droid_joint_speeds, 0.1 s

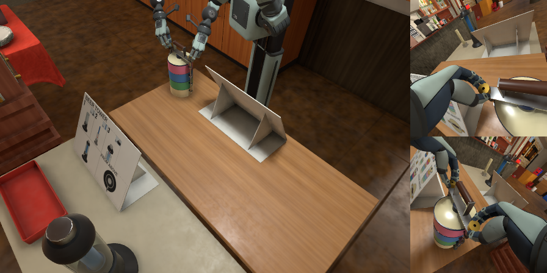R joints 125 25 49 91 15 -32 -44, 521 -14 250, -28 24 -93, 63 77 1, 18, tips 12 22 104, 21 52 105, 5 53 105, -8 34 52. L joints 149 2 45 125 62 -4 82, 474 131 250, 33 -18 -93, -50 -87 -1, 16, tips 13 -23 105, 20 -53 106, 5 -52 104, -8 -34 50. Torso joints 699. Base. Camera 929 1106 979, -31 -55 -77, -89 46 2

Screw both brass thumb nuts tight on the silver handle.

[0.24, 0.10, 0.27, 0.86, 0.84, 1.61, 1.64, 0.97, 0.006, 0.010, -0.002, -0.008, -0.016, -0.007, 0.000, 0.000, 0.000, 0.000, 0.000, -0.010, 0.08, 1.06, -0.30, 0.34, -0.85, 0.90, -2.21, 0.98, 0.000, 0.000, 0.000, 0.000, 0.000, 0.000, 0.000, 0.000, 0.000, 0.000, 0.000, -0.010, -0.001, 0.000, 0.000, 0.00]
